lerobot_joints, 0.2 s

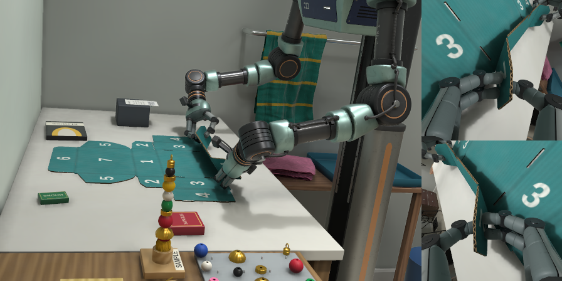R joints -6 16 84 67 -83 38, 374 -159 830, 1 78 -63, 66 -48 -58, 0, tips 0 -21 129, 12 -5 128, -12 -3 126. L joints -6 15 83 67 -83 38, 376 155 827, 1 -78 -63, -66 -48 58, 0, tips 0 22 129, 12 6 127, -12 4 126. Torso joints 831. Base. Camera 759 1385 1270, -25 -93 -27, -97 23 11
{"right_j1.pos": -6.1, "right_j2.pos": 15.7, "right_j3.pos": 84.1, "right_j4.pos": 67.4, "right_j5.pos": -83.2, "right_j6.pos": 38.4, "right_grip.pos": 0, "right_thumb_x.pos": 0.0, "right_thumb_y.pos": -20.6, "right_thumb_z.pos": 129.2, "right_index_x.pos": 11.5, "right_index_y.pos": -5.0, "right_index_z.pos": 128.0, "right_middle_x.pos": -11.5, "right_middle_y.pos": -3.4, "right_middle_z.pos": 125.7, "left_j1.pos": -5.5, "left_j2.pos": 14.8, "left_j3.pos": 83.2, "left_j4.pos": 66.7, "left_j5.pos": -83.2, "left_j6.pos": 37.9, "left_grip.pos": 0, "left_thumb_x.pos": 0.0, "left_thumb_y.pos": 21.8, "left_thumb_z.pos": 129.0, "left_index_x.pos": 11.5, "left_index_y.pos": 6.0, "left_index_z.pos": 127.4, "left_middle_x.pos": -11.5, "left_middle_y.pos": 4.1, "left_middle_z.pos": 126.2, "t1.pos": 830.9, "forward.pos": 0.0, "left.pos": 0.0, "turn_left.pos": 0.0}

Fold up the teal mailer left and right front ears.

{"right_j1.pos": -8.1, "right_j2.pos": 14.8, "right_j3.pos": 88.6, "right_j4.pos": 62.6, "right_j5.pos": -80.7, "right_j6.pos": 52.8, "right_grip.pos": 0, "right_thumb_x.pos": 0.0, "right_thumb_y.pos": -12.6, "right_thumb_z.pos": 126.2, "right_index_x.pos": 11.5, "right_index_y.pos": -6.3, "right_index_z.pos": 126.9, "right_middle_x.pos": -11.5, "right_middle_y.pos": -13.0, "right_middle_z.pos": 117.7, "left_j1.pos": -7.5, "left_j2.pos": 13.9, "left_j3.pos": 87.9, "left_j4.pos": 61.5, "left_j5.pos": -81.1, "left_j6.pos": 52.4, "left_grip.pos": 0, "left_thumb_x.pos": 0.0, "left_thumb_y.pos": 15.7, "left_thumb_z.pos": 126.8, "left_index_x.pos": 11.5, "left_index_y.pos": 7.5, "left_index_z.pos": 126.4, "left_middle_x.pos": -11.5, "left_middle_y.pos": 13.4, "left_middle_z.pos": 118.2, "t1.pos": 830.6, "forward.pos": 0.0, "left.pos": -0.1, "turn_left.pos": 0.0}
